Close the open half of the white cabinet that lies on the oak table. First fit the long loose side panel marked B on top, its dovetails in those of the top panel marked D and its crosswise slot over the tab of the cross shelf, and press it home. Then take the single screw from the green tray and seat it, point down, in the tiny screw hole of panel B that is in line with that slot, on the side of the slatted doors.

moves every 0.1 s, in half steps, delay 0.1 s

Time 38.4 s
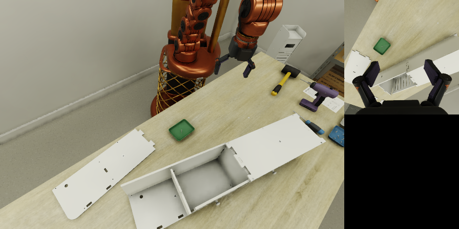C554 R560599370500600500600500491096e547535426

hold
R498500499
R494500494499502502500
R485502485496504503500
R474504477493504505500
R462504469489506508500
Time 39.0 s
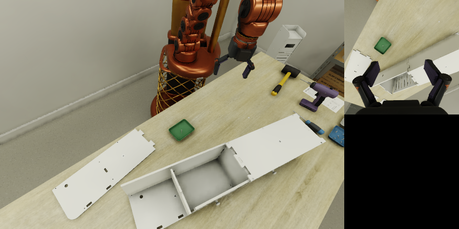C554 R558600368499600499599501489096e546535426

R451504460485510510500
R439504452485512512500
R427502446481512515500
R416500440477512517500
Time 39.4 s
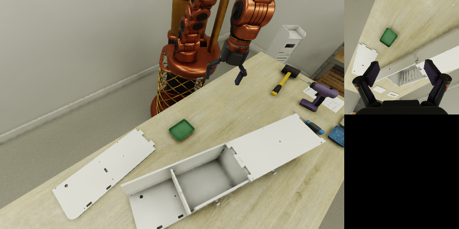C554 R548600360492599491598506483096e545536424

R404496438475512521500
R391492431474512524500
R383486431471512525500
R374478431469512529500
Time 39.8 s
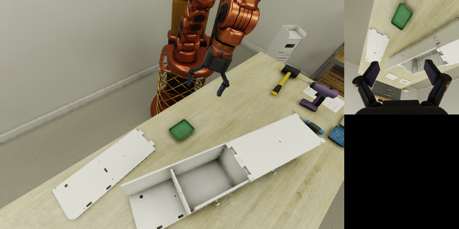C554 R529600347477595477595516473096e541539420

R365470433469510533500
R363462434467506537500
R361454438466502539500
R364448442470498540500
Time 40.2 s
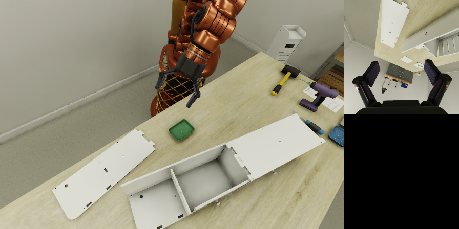C554 R502594332456581461588529461096e535542416

R367444443471496541500
R372442446472492544500
R384442450476486546500
R396446452478482545500
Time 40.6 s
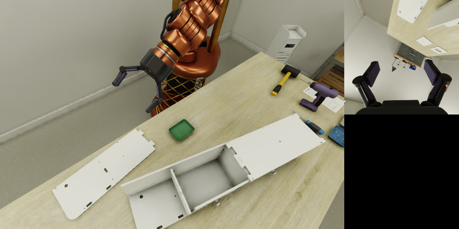C554 R474583320437557447578545456096e527546413

R409452454484478543500
R421460456488474544500
R434472458492470541500
R448484461497466539500
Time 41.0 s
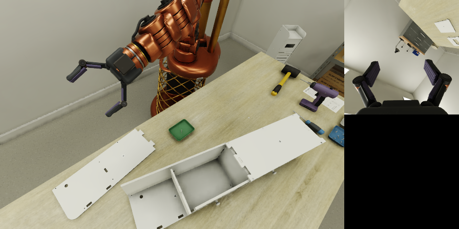C554 R454573310432530433567563461096e516552410

R461492463501464537500
R474494464504460536500
R485494465505458537500
R494494468508456536500
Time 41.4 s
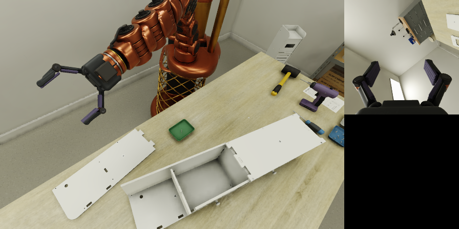C554 R446571302445515418556580477096e504557409

R502500474511456535500
R507516479516454538500e433514507
R504528488518456534500
R508546497524454535500
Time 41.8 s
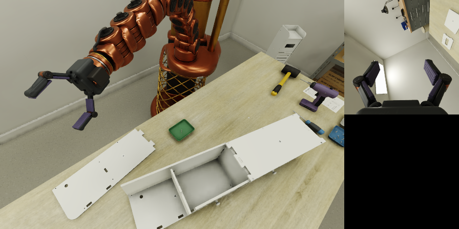C554 R446571297465510407539592495096e492558410

R497568510532452537500
R496594516537454533500
R500586518531460523500
R509572514526466516500
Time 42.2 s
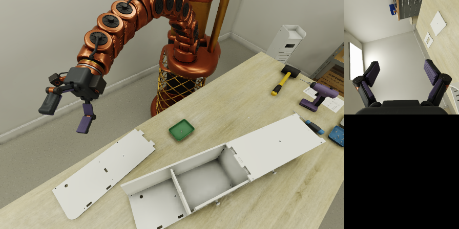C554 R446582298489522403516597520096e480562412

R506576514523468512500
R509574516521468511500e454540498
R509572516519470510500
R514578521521470507500
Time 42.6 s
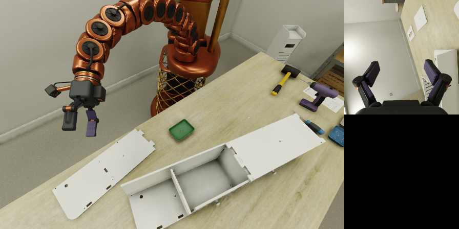C554 R448596300505537407501593537096e473567411

R509572521518474505500
R508552520513478505500
R502548522512480502500
R503544520511484501500
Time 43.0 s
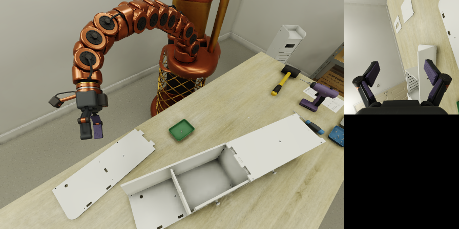C554 R450610304519549415488587548096e466574411

R502536517511486501500
R503528515508488502500
R498520512506492501500
R501512507
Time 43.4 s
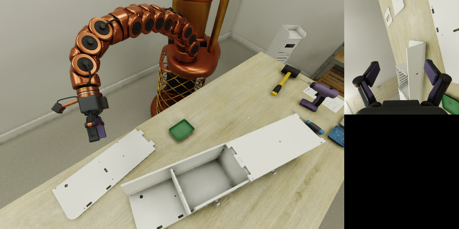C554 R450619308526556421482583553096e462578410

R501506503503498499500
hold
hold
hold
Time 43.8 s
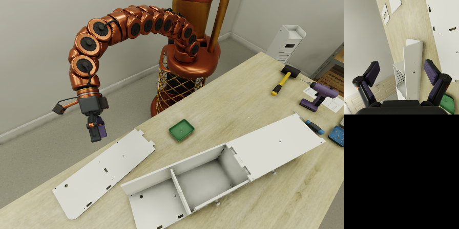C554 R450620309528557423481582554096e461579410

R502510496500500500460
R506524492500500500460
R512546486500500500460
R517564480500500500460
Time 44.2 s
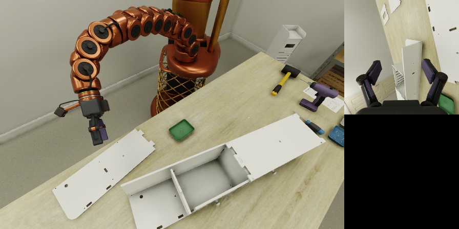C554 R451623308528557423481582554086e461580410

R522584475500500500460
R524596472499500502460
R524600472499500502460
R524596472500500500460e506568476
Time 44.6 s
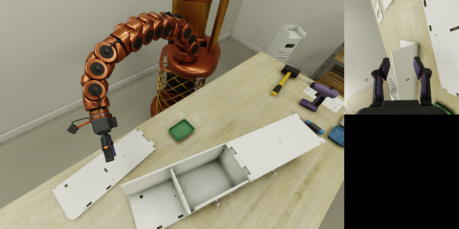C554 R456641303528557423480582554050e462589405

R522588475500502500460e505564478
R520576479500502500464e505558482
R515552485e505540487
R506534489
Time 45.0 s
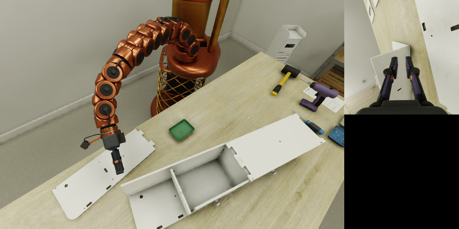C554 R460658298528558423481582554014e463603400

R503516495
hold
hold
R503510499
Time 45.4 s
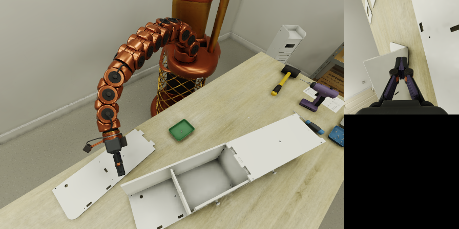C554 R460662297528557423481582554000e463606398

R505524496
R510542489
R511552488
R508554489
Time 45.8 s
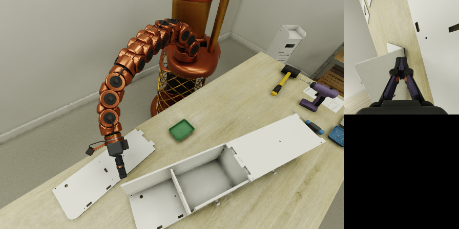C554 R462668295528558423481582554000e463610397

R504548493
R499536502
R489522512
R480508521
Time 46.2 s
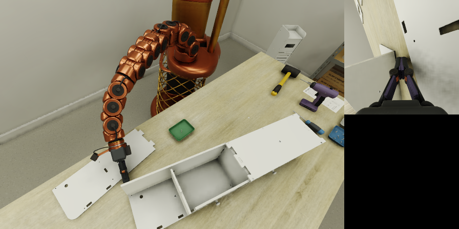C554 R462677295528557423481582554000e463618396

R478502525
R477500526
R480500525
R485492519
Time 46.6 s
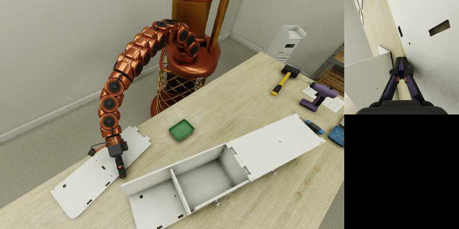C554 R458677300527557423481582554000e460617399

R491482513e491488513
R496468512498498499500
R494460520496496495500
R490464545490490493500e474474536
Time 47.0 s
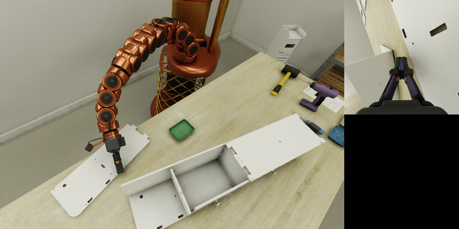C554 R456673303528556422481583553000e458614403

R478472572483484489500e458484559
R474480592478480486500e443500574
R468488603475478482530e431516579
R471492607474476482500e428530582
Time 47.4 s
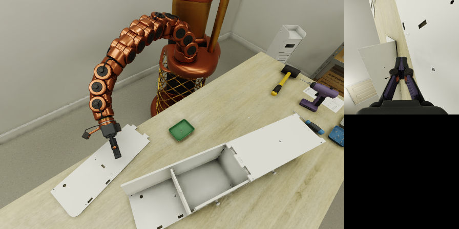C554 R452668318540544419483590540000e451611414

R468492608474476482500e422542583
R469496610474474482500
R470500608472474481500
R470506608472474481500
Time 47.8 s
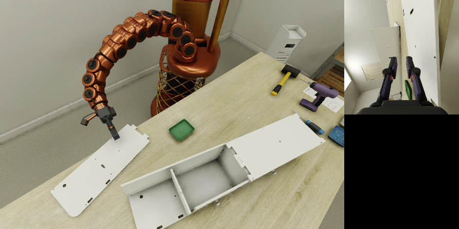C554 R445667341556523420489597521026e437617431

R471508607473476483500
R478522588478480486500
R483534561483484489500
R495550531490488493500
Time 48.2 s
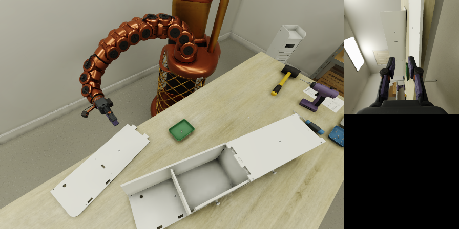C554 R440670360567504426498600503030e424631446

R502560510
R508552497
R504534497498500499500
R503518499
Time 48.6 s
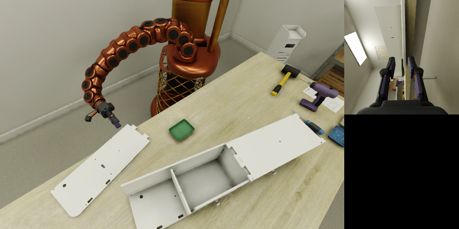C554 R440680362570500429500600500030e420646448

hold
hold
hold
R505500496
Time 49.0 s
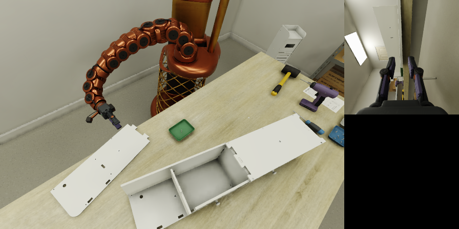C554 R440682362570500429500600500030e421648448

R510500489500498500500
R518500483
R524500476500498500500
R527498474500496500500
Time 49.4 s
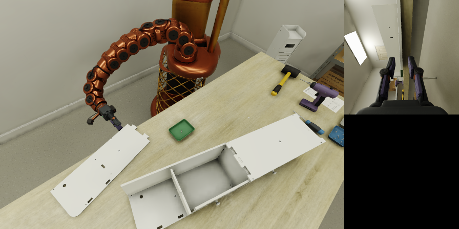C554 R443682359571500430500600500030e421649447

R526500473e514508482
R520500479500498500500
R514498487
R506498492
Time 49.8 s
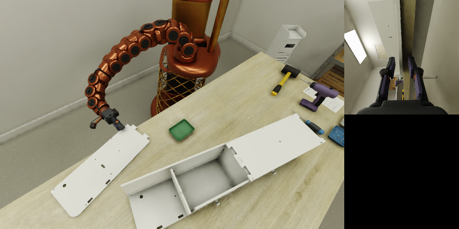C554 R448682355573500431500600500030e424650442

hold
hold
R498500499500500500470
hold
R500500500
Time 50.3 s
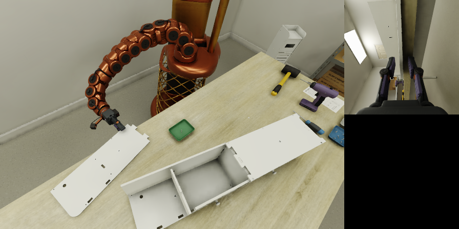C554 R448682354573500431500600500030e425650442

hold
hold
hold
hold
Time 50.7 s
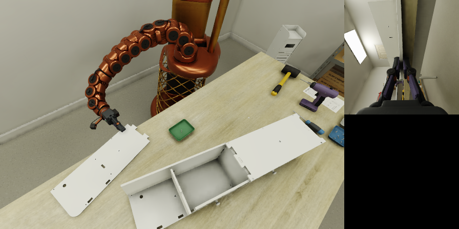C554 R448681354573500431500600500007e425650442

hold
R500498500
R500494500
R500484500
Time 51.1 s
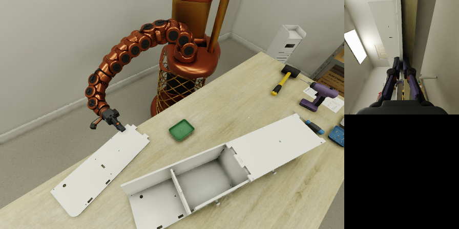C554 R448681354573500431500600500007e425650442

R500474500
R500464500
R500456500
R500454500
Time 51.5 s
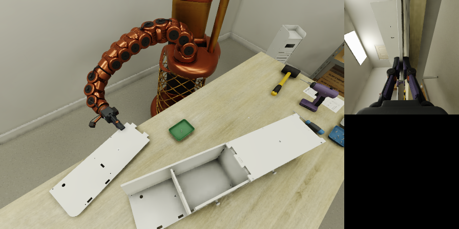C554 R448677354572501431501600502007e425644441

R500456500
R500466500
R500478500
R500486500
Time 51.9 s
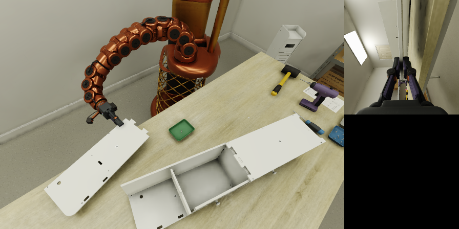C554 R448668354572501431500600502007e426636441

hold
hold
R502500501495500502500
hold
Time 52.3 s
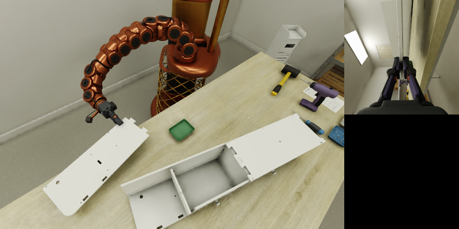C554 R448667354573500431501600501007e426635441

hold
R500494500
R500490500
R500482500
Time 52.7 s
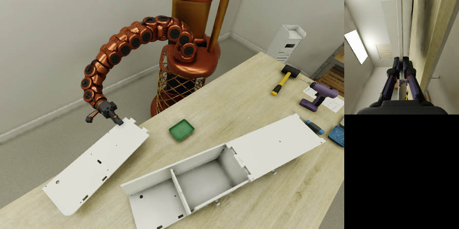C554 R448666354573500431500600500007e426635441

R501474498e502484501
R505464498e506476501
R511456497e514462496
R520448492496502500500e524450492
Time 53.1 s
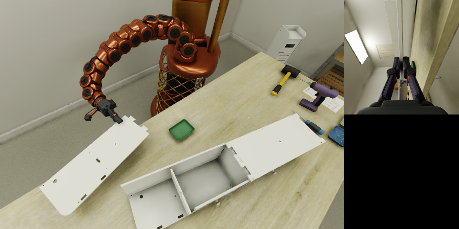C554 R448661354572500431500600501007e427630441

R530440486495504502500e536438487
R543436482495504502500e552428478
R551434480497504501500e562424472
R558436476497504501500e573430469
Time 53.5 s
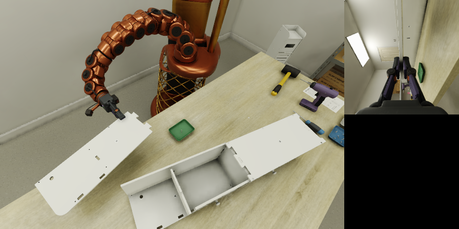C554 R454650351569500428501600500007e435615438

R559438474496504500500e577438466
R564440473496504500500e586438462
R568438470497504501500e593438461
R574442467497506501500
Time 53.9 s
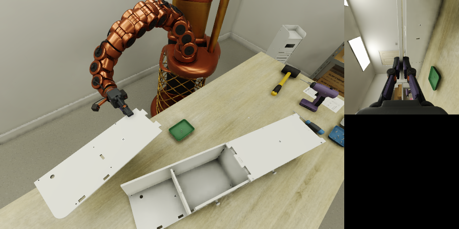C554 R466637347565500424501600501007e453600431

R579452467496506500500
R585464463496506500500
R588472463497508501500
R593484461497510501500
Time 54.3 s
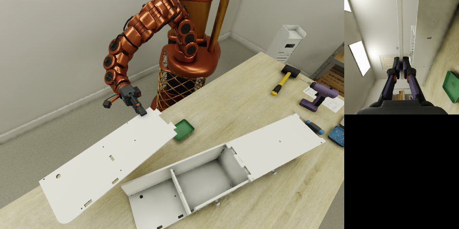C554 R481627341559500419501600501007e475589422

R596492460497510501500
R597498458498510499500
R598500459498510499500
R598502459498510499500
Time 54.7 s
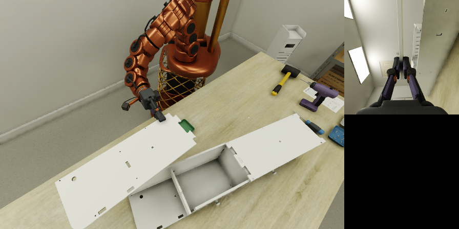C554 R499625333550500413502600502007e499584416

R598500459497510501500
R597500461497510501500
R597502461497512501500
R592502463497510501500
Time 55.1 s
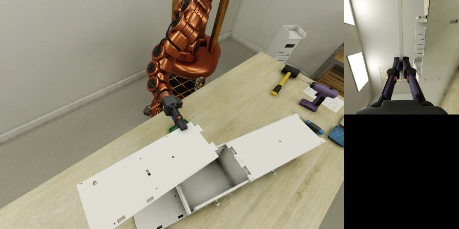C554 R519626325541500409503600502007e519583413

R588506465499510502500
R577508470498508499500
R569514476499506502500
R554520479
